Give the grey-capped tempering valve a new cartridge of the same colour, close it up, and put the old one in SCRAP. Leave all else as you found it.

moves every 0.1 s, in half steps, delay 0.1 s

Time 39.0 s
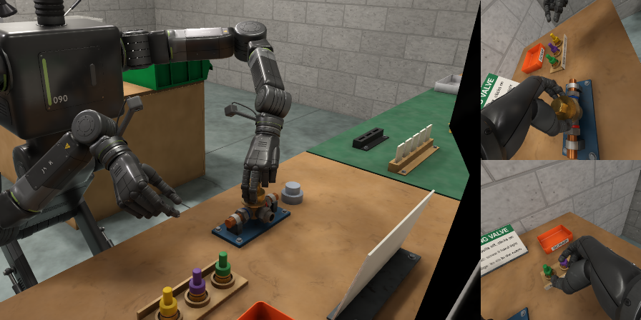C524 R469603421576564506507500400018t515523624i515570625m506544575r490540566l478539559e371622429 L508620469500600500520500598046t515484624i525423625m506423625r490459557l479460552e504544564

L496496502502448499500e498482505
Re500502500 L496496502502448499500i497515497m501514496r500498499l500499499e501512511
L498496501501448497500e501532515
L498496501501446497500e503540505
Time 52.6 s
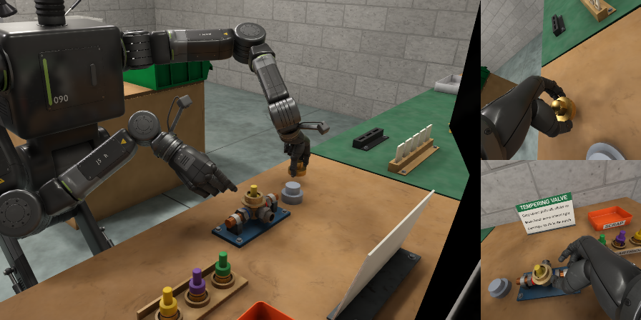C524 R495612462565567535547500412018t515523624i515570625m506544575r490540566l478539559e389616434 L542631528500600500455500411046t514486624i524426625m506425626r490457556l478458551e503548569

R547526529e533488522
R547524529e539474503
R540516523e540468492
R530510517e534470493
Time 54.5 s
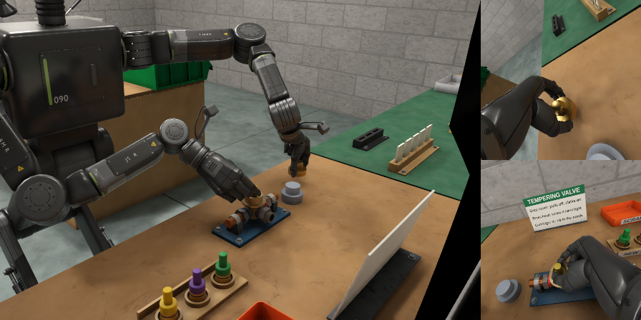C524 R507618469566567535547500412009t515530624i516565625m506544575r490540566l478539559e399610435 L542631528500600500455500411046t515487624i523426625m506425626r490457556l478458551e503548569

Ri500496500
Rt499503500i500496500
Ri500496500
Rt500499500i500499500
Rt501511497i502488496m500500498r500500499l501500499
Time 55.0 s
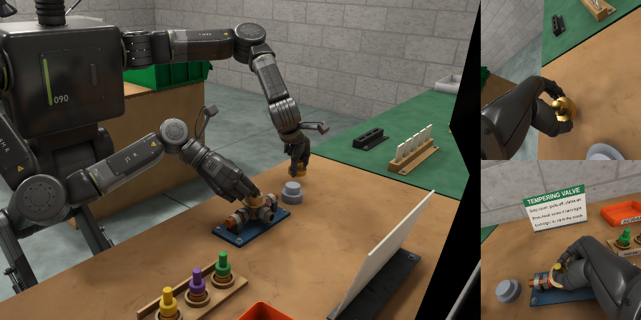C524 R507618469566567535547500412005t515532624i516561626m506544575r490540566l478539559e399610435 L542631528500600500455500411046t515487624i523426625m506425626r490457556l478458551e503548569

Rt502523491i504477490m500500497r500500497l501500497
Rt504532486i506469484
R497488499t504530486m500500497r500500497e506490495
R497472499t504530486m500500497r500500497l501500498e516476481
R497454499i506470485m500500497l501500498e522462472
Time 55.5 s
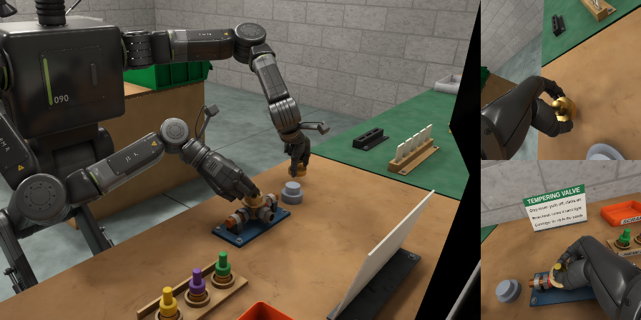C524 R508617469565567535547500412001t514535623i516559625m506544571r490540562l479539556e400608433 L543632528500600500455500411046t515487624i523426625m506425626r490457556l478458551e503548570

R496444500m500500497r500500497l500500498e526456470 Lt501472494
R495434498m500500497r500501497l500500498e528446467
R495418494e532438465
R495420471500504500500i506469484m500500497r500501498l500501498e522446467
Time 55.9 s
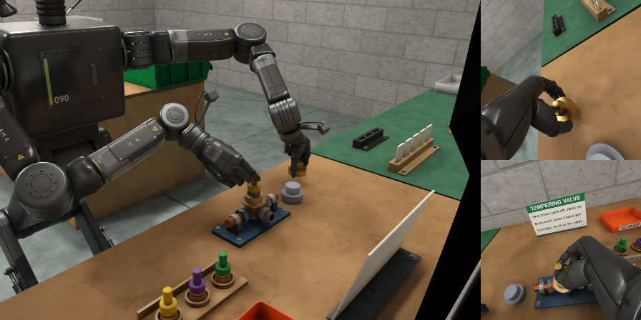C524 R508604469566566535547500412001t514535623i516559625m506544567r490540559l479540554e406597426 L543631528500600500455500411046t515487624i523426625m506425626r490457556l478458551e503548570

R495456434501512502500e501470471
R500486407500518500500m500500497r500501498l500501498e485488469
R501498395500520500500e478494468
R500504394500520500500e477496471
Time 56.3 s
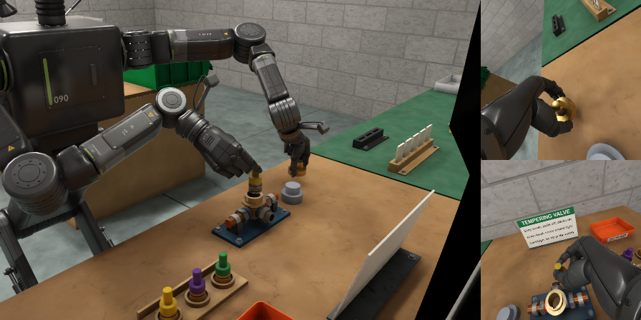C524 R508598454569567529538500408001t515535623i516559625m506545564r490541557l478541552e405593420 L542631528500600500455500411046t515487624i523426625m506425626r490457556l478458551e503548569

R500506394500520500500t505529486m500501498r500501499l500501499e478496473
R498504394500520500500e482494476
R500502394500520500500e484492476
R501502395499520498500e486490480
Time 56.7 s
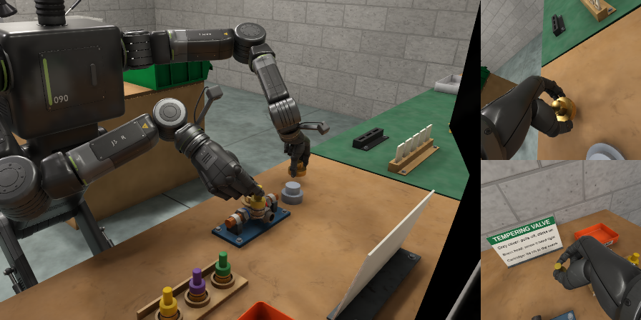C524 R509600428572567517523500403002t515536623i516559625m506546562r490542556l478542551e399592413 L542631528500600500455500411046t515487624i523426625m506425626r490457556l478458551e503548570

R500504394499522498500e490490483
R500502394500522500500e493488486
R499504396500520500500e497488488
R500502394500520500500e499484489
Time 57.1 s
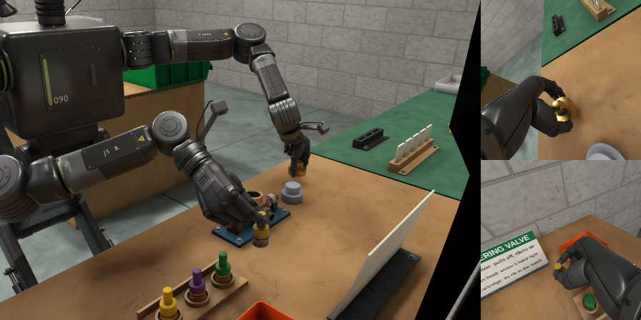C524 R509601405574567506508500400002t515536623i516559625m506546562r490542556l478542551e397589409 L543631528500600500455500411046t515487624i523426625m506425626r490457556l478458551e503548570

R500504394500520500500e503482492
R499502396499522498500e509480496
R499502396499522498500e515480499
R501506395500520500500e519478502
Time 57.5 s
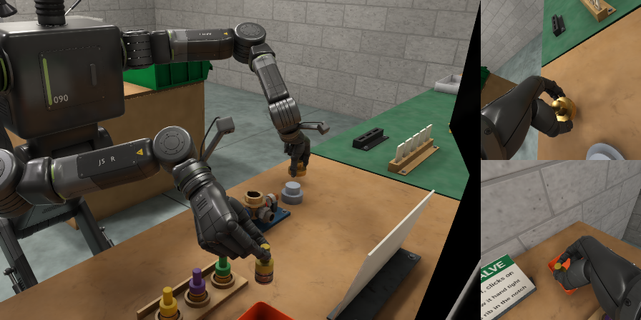C524 R510602384575567496494500400002t515536623i516559625m506546562r490542556l478542551e397586408 L543631528500600500455500411046t515487624i523426625m506425626r490457556l478458551e503548570

R500510398500520500500e526476508
R500522420498516501500e524484513
R498540459t506529487r499501500e516500515
R498542486499504498500e509510514
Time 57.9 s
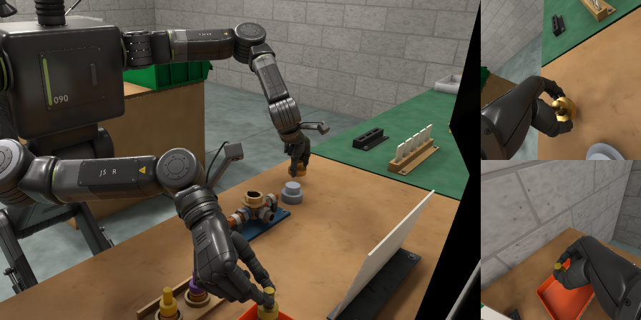C524 R510608364573567487482500402002t515536623i516559625m506546562r490542556l478542551e402582410 L543631528500600500455500411046t515487624i523426625m506425626r490457556l478458551e503548570

R497522499e506506508
hold
hold
hold
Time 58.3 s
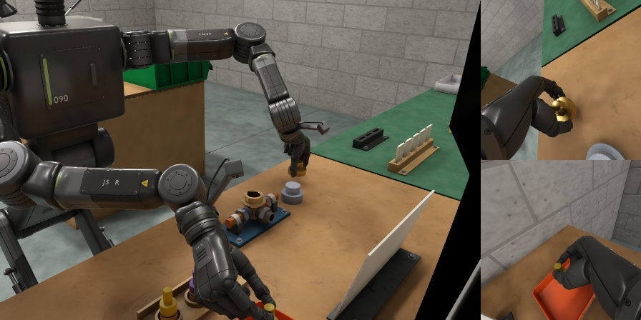C524 R511611364573567486481500402002t516535623i516559625m506546562r490543556l478542551e402583410 L542631528500600500455500411046t515487624i523426625m506425626r490457556l478458551e503548570

R496522500
R497548499501498502500
R497560499
R496556502
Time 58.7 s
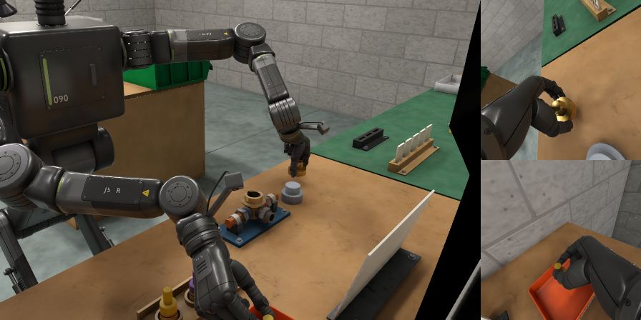C524 R511618364573567486482500402002t516535623i516559625m506546562r490543556l478542551e403585412 L542631528500600500455500411046t515487624i523426625m506425626r490457556l478458551e503548570

R496542502
R496526500
R496510500
hold
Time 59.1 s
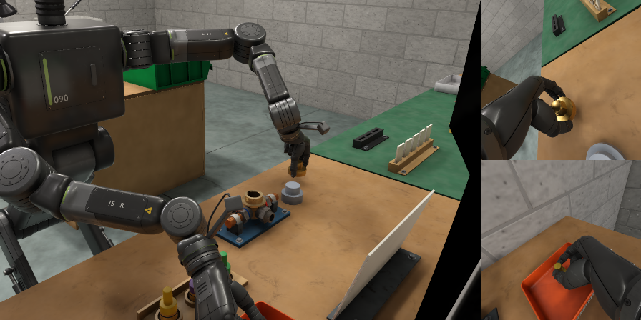C524 R510627364573567487482500402002t516535623i516559625m506546562r490543556l478542551e404588415 L543631528500600500455500411046t515487624i523426625m506425626r490457556l478458551e503548570

hold
R500502500t503523491i504476489
Rt501508497i501491497
R497500499t500499500i500501500 L497496499
